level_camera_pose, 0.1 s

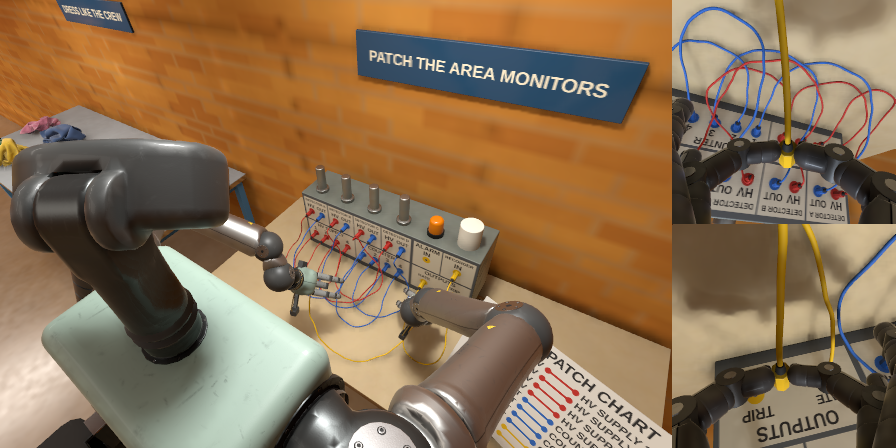R 184 992 659, 24 80 54, -79 -16 59, 8, tips 0 -16 129, 23 77 145, 0 10 132, -23 78 145. L -143 888 704, 25 82 52, -93 6 35, 9, tips 0 17 129, 23 -78 145, 0 -10 131, -23 -78 145. Base. Camera 1071, -6 68 73, 100 9 0
R546748415524580554421484559008t500500500i500500500m500500500r500500500 L464722426525582552407506535009t500500500i500500500m500500500r500500500 B500500500

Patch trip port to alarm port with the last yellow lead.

R551750417522580556420483557000t500517487m500475482 L464722426525582552407507535000t500491494m500512494
